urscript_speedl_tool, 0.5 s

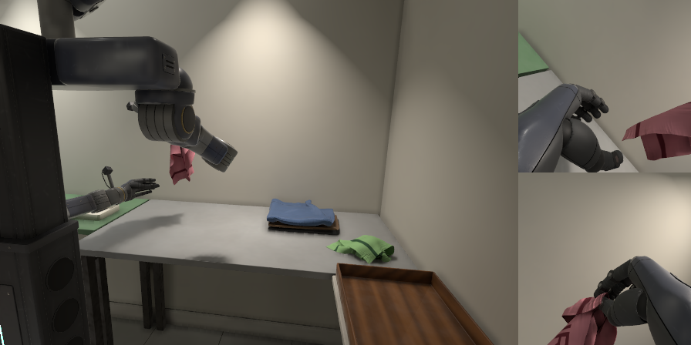R -320 48 1200, 22 71 67, 22 -71 67, 0, tips 16 49 121, 24 57 125, 4 55 125, -12 51 122, -28 52 110. L -429 300 1159, 87 0 49, 49 0 -87, 59, tips 15 -10 125, 21 -84 126, 4 -84 125, -13 -84 122, -28 -87 110. Base. Camera 1259, 0 21 98, 100 -2 0

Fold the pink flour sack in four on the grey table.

speedl(in_tool([0.000, 0.000, 0.000, 0.00, 0.00, 0.00]), a=5) # right
rq_move(255) # right
set_thumb([0.000, 0.000, 0.000]) # right
set_index([0.000, 0.000, 0.000]) # right
set_middle([0.000, 0.000, 0.000]) # right
set_ring([0.000, 0.000, 0.000]) # right
set_little([0.000, 0.000, 0.000]) # right
speedl(in_tool([0.000, 0.000, 0.000, 0.00, 0.00, 0.00]), a=5) # left
rq_move(97) # left
set_thumb([0.000, 0.000, 0.000]) # left
set_index([0.000, 0.000, 0.000]) # left
set_middle([0.000, 0.000, 0.000]) # left
set_ring([0.000, 0.000, 0.000]) # left
set_little([0.000, 0.000, 0.000]) # left
set_base([0.000, 0.000, 0.000])
